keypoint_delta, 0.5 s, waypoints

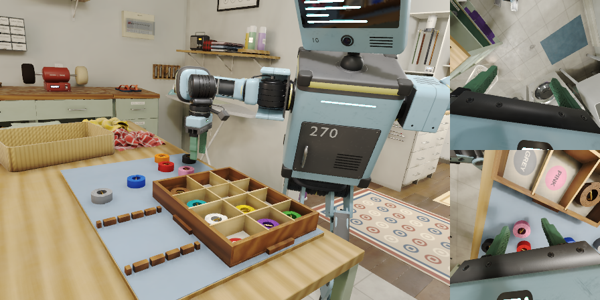R -63 294 925, 0 100 -1, -28 0 -96, 66. L 705 55 672, 0 100 0, 99 0 -17, 110. Base. Camera 1278, 2 29 96, 100 -8 0

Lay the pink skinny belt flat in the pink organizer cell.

R462543533496501500499501499 L500500500500500500500501500 B500500500
